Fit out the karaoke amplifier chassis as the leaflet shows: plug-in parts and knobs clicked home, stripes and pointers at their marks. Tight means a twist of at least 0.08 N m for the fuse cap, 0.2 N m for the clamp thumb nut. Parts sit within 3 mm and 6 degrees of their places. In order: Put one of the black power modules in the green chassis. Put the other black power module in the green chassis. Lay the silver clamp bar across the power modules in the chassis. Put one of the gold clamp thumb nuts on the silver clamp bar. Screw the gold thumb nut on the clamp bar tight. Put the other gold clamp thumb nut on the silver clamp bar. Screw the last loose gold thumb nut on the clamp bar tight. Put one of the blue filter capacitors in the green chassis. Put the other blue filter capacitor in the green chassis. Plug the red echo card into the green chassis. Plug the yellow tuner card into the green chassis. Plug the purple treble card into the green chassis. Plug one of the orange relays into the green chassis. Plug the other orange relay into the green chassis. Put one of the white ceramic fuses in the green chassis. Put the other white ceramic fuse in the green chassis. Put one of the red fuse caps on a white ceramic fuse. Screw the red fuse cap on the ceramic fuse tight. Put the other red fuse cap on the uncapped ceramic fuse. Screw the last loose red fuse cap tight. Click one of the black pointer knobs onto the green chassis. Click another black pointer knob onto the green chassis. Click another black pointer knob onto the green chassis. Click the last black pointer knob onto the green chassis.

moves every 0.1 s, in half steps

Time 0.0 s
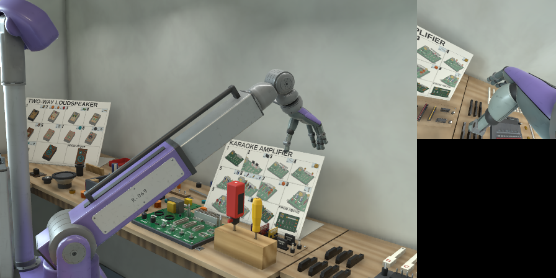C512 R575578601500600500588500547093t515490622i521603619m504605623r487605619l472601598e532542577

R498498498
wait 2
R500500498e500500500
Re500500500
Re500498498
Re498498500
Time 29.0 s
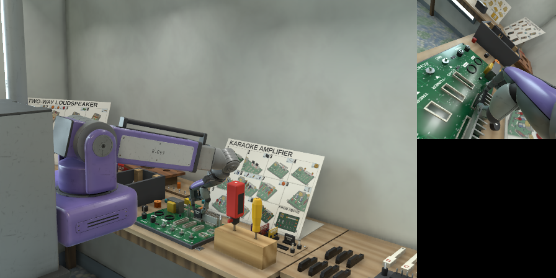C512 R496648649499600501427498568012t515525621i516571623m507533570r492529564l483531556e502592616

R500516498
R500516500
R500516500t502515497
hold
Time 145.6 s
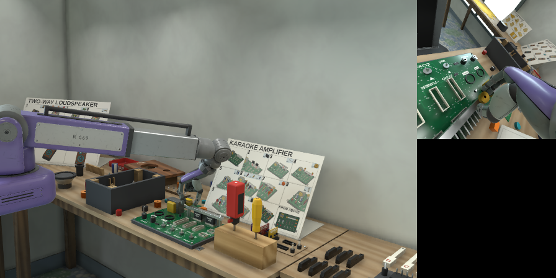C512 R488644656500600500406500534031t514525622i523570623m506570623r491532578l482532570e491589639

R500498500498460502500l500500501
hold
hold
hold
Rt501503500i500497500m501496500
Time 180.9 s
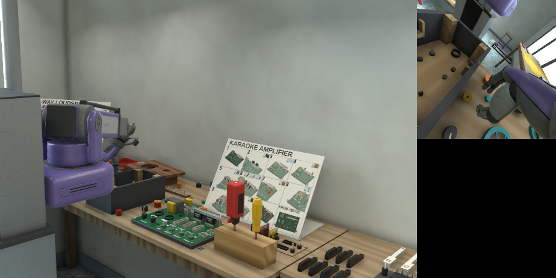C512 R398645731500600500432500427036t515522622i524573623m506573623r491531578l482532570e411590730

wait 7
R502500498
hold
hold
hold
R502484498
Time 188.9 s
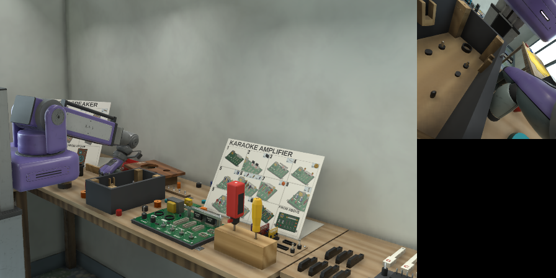C512 R402658727500600500432500427021t515527622i524562623m506563623r491531578l482532570e407599729

Rt501515495i499494499m500495497r500499496l502499496
Rt500510497i499496499m500495498r500499496
R500494498i499495499m500494498r500499496l502499496
R500480498r500499496l502499496
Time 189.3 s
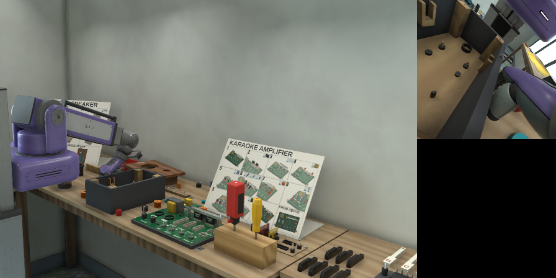C512 R402658727500600500432500427018t515530621i523562623m506564623r492530574l483531565e407599729

R500458498t500509497r500499496l501499496
R502430500502504500500t500510497m500493497r500499496l501499496
R504404502500512500500r500499496
R516396505500532500500t501512497i499494499r500499496l501500497
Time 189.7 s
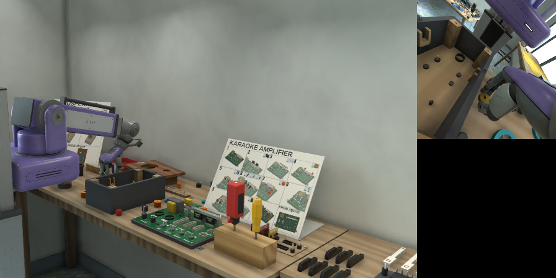C512 R403642727500600500428500431018t515530621i523562623m507563623r492529570l484530560e407589728

R532410509500556500500t501514496m499492497r500499496
R558426510500574502500r500499496l500501499
R582440505500580502500r500500496l500501499
R604454498500580500500l500501499
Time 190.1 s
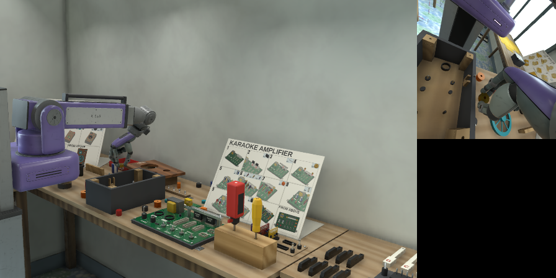C512 R415628729500600500403500474018t515530622i523561623m506563623r492528566l483530558e422576722

R620466492500576500500
R623474474500572500500
R616478446500572500500r500501497
R601482418500572498500
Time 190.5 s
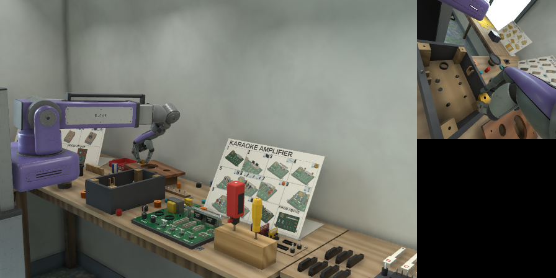C512 R436624724499600500402499518018t515530622i523561623m506563623r492528565l483531557e444572707

R592486401500568498500
R582490393500564498500
R576492389500564498500
R568494382498562498500
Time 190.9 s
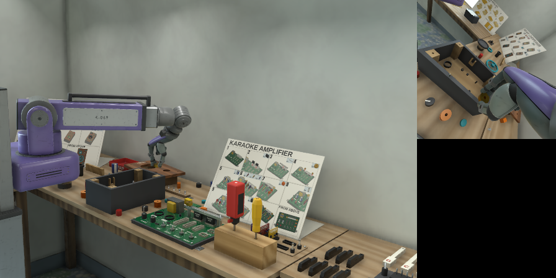C512 R455621701500600501424499565018t515530622i523561623m506563623r492529564l483531557e454570680

R564496378498560498500
R560498378498558500500
R560498378498558500500
R558500378498558498500
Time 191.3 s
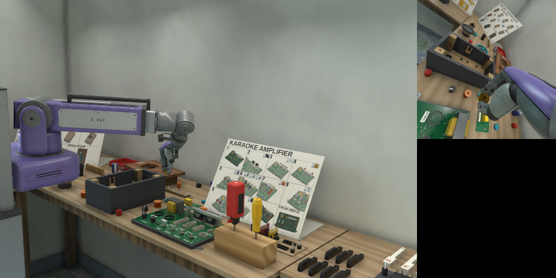C512 R467621676499600501455499589018t515530622i523561623m506563623r492529564l483531557e458570654

R558500378498558498500
R558500378498558498500
R562500378498560500500
R568500382498560500500
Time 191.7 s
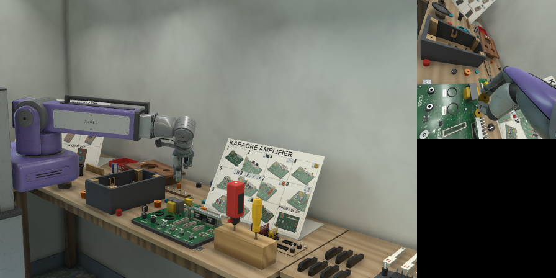C512 R479621652499600501495499600018t515530622i523561623m506563623r492529564l483531557e459570631

R574500389498560500500
R586500403496560498500
R601498426496556498500
R616498446498542498500t500514495
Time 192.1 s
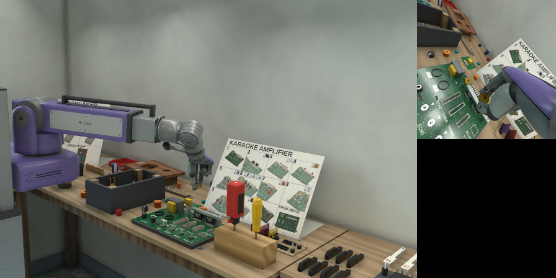C512 R494621636499600501529500596018t515530622i523561623m506563623r492529564l483531557e465570615

R627500465498524500500
R609524480
R566568490
R526592497
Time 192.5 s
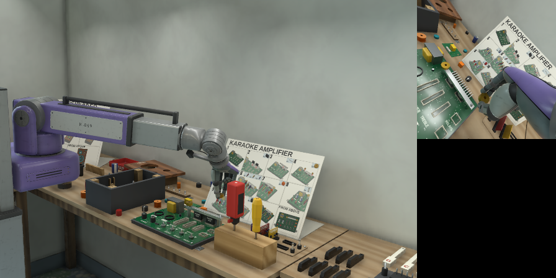C512 R514629630498600500539500592017t514530622i523561623m506563623r492529564l483531557e483574610

R506588498
R500558500
R498530500500500498500
R500510502
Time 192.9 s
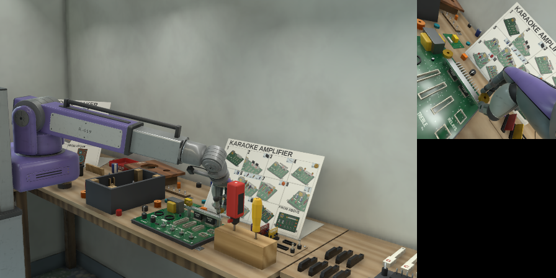C512 R515640630499600500539500592017t514530622i523561623m506563623r492529564l483531557e484585610

hold
hold
R498500500
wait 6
R498498504
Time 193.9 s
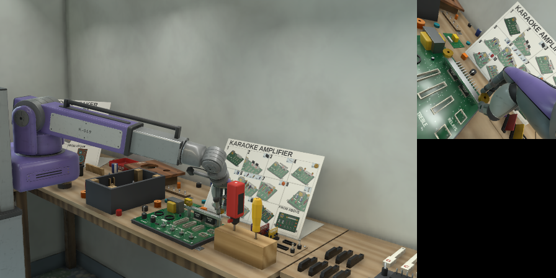C512 R515640630500600500539500592017t514530622i523561623m506563623r492529564l483531557e484586610

hold
R498498502
hold
hold
R500500500
